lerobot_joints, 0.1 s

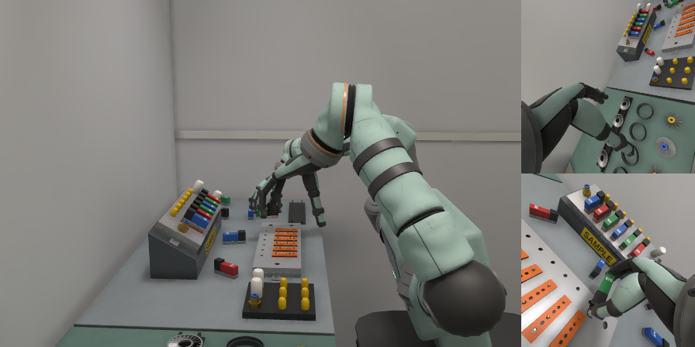R joints 79 128 -57 121 131 -56 28, 455 -392 97, -1 12 -99, 99 14 0, 62, tips 13 3 105, 18 77 105, 4 77 105. L joints 126 107 -48 112 164 -120 61, 371 296 298, 0 0 -100, -88 48 0, 81, tips 13 10 103, 18 -89 104, 3 -90 105. Torso joints 121. Base. Camera 366 1084 549, 7 -97 -22, -100 -7 0
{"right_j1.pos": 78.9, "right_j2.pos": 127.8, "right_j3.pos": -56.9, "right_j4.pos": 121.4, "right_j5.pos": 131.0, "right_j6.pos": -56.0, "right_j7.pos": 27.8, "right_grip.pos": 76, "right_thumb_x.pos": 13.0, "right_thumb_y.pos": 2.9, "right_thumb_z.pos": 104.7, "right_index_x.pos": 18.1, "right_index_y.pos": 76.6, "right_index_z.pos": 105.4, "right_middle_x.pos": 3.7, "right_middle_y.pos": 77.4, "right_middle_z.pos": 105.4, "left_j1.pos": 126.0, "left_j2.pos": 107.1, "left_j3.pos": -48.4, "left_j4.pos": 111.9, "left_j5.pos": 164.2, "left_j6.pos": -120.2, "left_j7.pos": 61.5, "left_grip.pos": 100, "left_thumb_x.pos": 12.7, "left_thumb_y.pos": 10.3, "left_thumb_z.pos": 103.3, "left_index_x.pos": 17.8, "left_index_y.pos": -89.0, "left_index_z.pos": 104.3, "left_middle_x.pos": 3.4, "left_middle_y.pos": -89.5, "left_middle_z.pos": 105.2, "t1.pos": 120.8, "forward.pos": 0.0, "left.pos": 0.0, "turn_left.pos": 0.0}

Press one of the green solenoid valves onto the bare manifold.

{"right_j1.pos": 80.9, "right_j2.pos": 128.3, "right_j3.pos": -54.5, "right_j4.pos": 127.2, "right_j5.pos": 133.1, "right_j6.pos": -57.3, "right_j7.pos": 24.5, "right_grip.pos": 58, "right_thumb_x.pos": 17.0, "right_thumb_y.pos": 48.0, "right_thumb_z.pos": 93.7, "right_index_x.pos": 17.2, "right_index_y.pos": 44.6, "right_index_z.pos": 100.3, "right_middle_x.pos": 3.6, "right_middle_y.pos": 61.3, "right_middle_z.pos": 103.4, "left_j1.pos": 126.0, "left_j2.pos": 107.2, "left_j3.pos": -48.4, "left_j4.pos": 111.9, "left_j5.pos": 164.1, "left_j6.pos": -120.1, "left_j7.pos": 61.4, "left_grip.pos": 100, "left_thumb_x.pos": 12.7, "left_thumb_y.pos": 10.3, "left_thumb_z.pos": 103.3, "left_index_x.pos": 17.8, "left_index_y.pos": -89.0, "left_index_z.pos": 104.3, "left_middle_x.pos": 3.4, "left_middle_y.pos": -89.5, "left_middle_z.pos": 105.2, "t1.pos": 120.8, "forward.pos": 0.1, "left.pos": 0.1, "turn_left.pos": 0.0}
